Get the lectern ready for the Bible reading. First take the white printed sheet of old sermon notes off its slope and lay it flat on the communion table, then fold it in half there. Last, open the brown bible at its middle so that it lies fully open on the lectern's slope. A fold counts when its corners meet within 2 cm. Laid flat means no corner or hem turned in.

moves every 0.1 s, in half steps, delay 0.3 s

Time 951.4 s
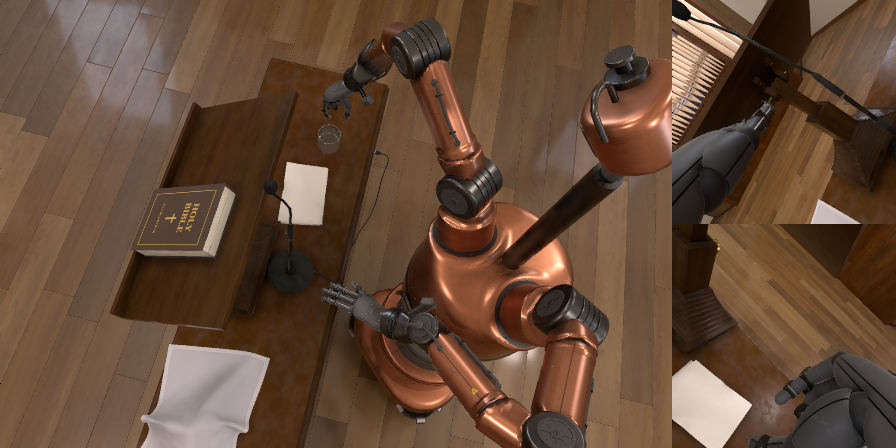C567 R526829469514596477402517513019t512517605i513561605m505537562r492534556e558719437 L533812328473596506580525446026t547413562i523378580m503371586r485379581e602737254

R500458500e500460500 L500458500e500460500
R500458500e500460500 L500458500e500458500
R500458500e500460500 L500458500e500458500
R500460500e501460502 L500458500e500458500
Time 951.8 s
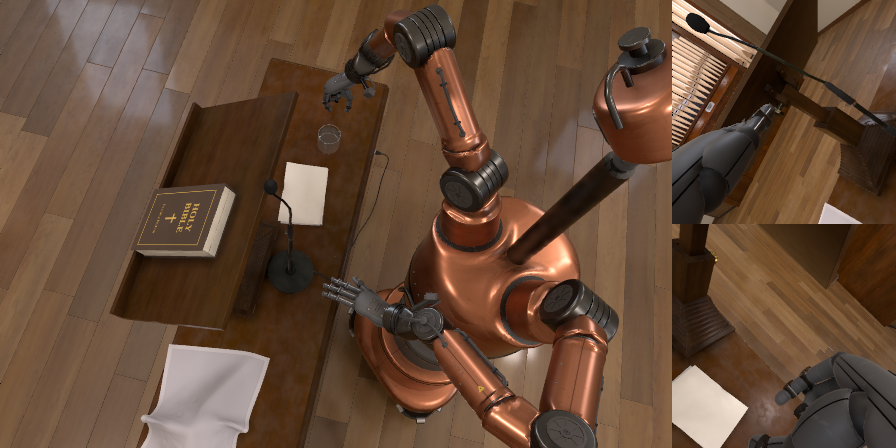C567 R526820469514596477402517513019t512517605i513561605m505537562r492534556e558710437 L533802328473596506580526446026t547413562i523378580m503371586r485379581e602728254

R500460500e500460503 L502460499e500460500
R503458500e498458501 L502460499e499460498
R503456500e500458500 L500456500e500458500
R500458500e500460500 L500458500e500460500
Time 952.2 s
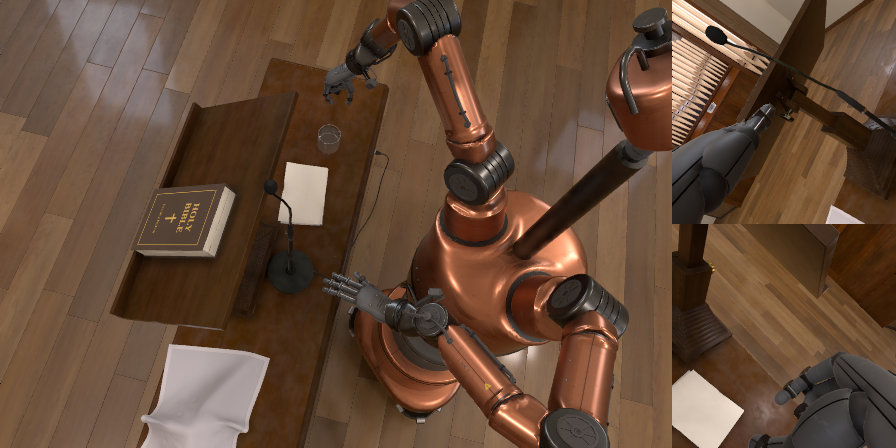C567 R526811469514596477402517513019t512517605i513561605m505537562r492534556e558701437 L533793328473596506580525446026t547413562i523378580m503371586r485379581e602719254

R500460500e500460500 L500460500e500460500
R500460500e500460500 L500460500e500460500
R500458500e500460500 L500458500e500458500
R500462500e498462501 L500462500e499462498
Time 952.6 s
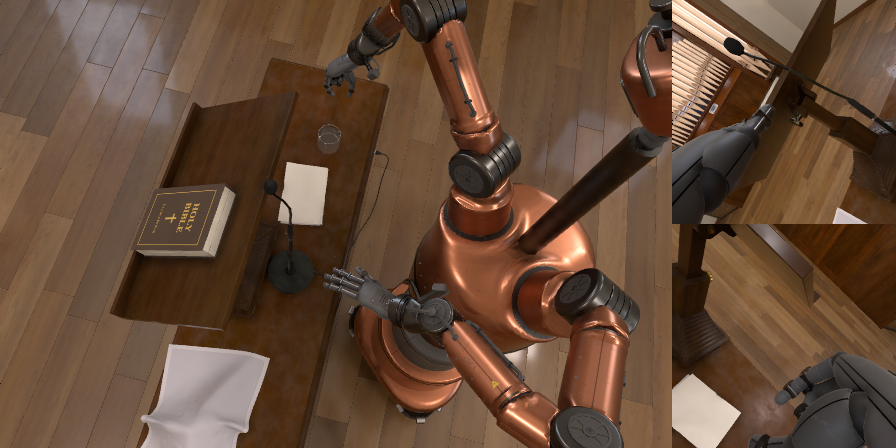C567 R526802469514596477402517513019t512517605i513561605m505537562r492534556e558692437 L533784328473596506580526446026t547413562i523378580m503371586r485379581e602710254

R500468500e496466505 L502468499e498468497
R500474500e496472505 L502474499e496476495
R500480500e497478502 L501480502e498482497
R502488499e500488500 L501488502e497488500
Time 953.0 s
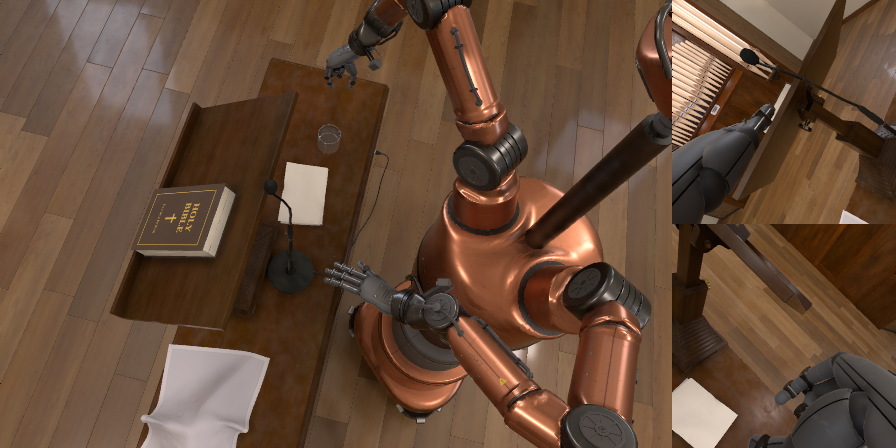C567 R526793469514596477402517513019t512517605i513561605m505537562r492534556e558683437 L533776328473596506580526446026t547413562i523378580m503371586r485379581e602701254

L500494500
R501496502
hold
hold
